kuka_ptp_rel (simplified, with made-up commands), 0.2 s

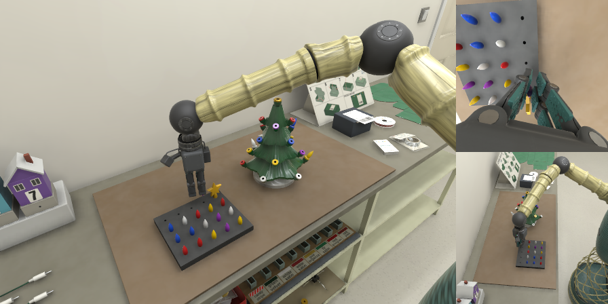R joints 119 4 63 85 -56 -70 -7, 731 194 942, -1 1 -100, 97 -26 -1, 12. Torso joints 522. Base. Camera 126 377 1466, 76 -37 -54, -47 -88 -5

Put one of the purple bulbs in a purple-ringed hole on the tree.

PTP_REL {A1 -0.16, A2 1.57, A3 1.18, A4 -2.91, A5 1.61, A6 -2.42, A7 -1.71}
GRIP(0.0)
